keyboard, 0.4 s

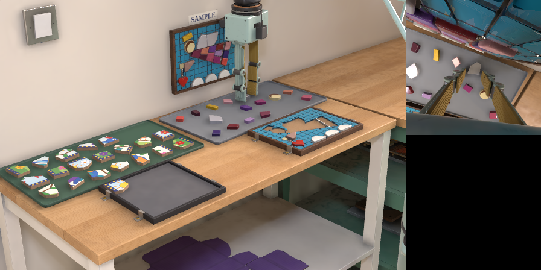R 118 689 1944, 0 100 0, 58 0 82, 53. Camera 723, -1 39 92, 100 2 0

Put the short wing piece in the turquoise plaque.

> x18
